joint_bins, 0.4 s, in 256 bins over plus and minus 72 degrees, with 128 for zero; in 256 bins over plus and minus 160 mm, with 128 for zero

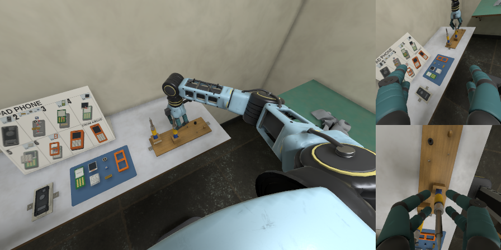R joints 58 36 -67 80 64 -89 -151, 531 -202 146, 0 -1 -100, -98 -17 0, 27, tips 19 -22 131, 19 21 131, -19 22 131, -19 -21 131. L joints -23 30 65 131 -76 101 -152, 321 366 367, 56 -62 -55, -82 -50 -27, 112, tips 19 66 131, 19 -66 131, -19 -66 131, -19 66 131. Torso joints 810. Base. Head -28 52. Camera 119 -35 703, 54 -29 -79, -48 -88 0

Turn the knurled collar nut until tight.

128 128 128 128 128 128 128 35 128 132 128 128 124 128 128 124 128 128 132 128 128 128 128 128 128 128 128 255 128 128 128 128 128 128 128 128 128 128 128 128 128 128 128 128 128 128
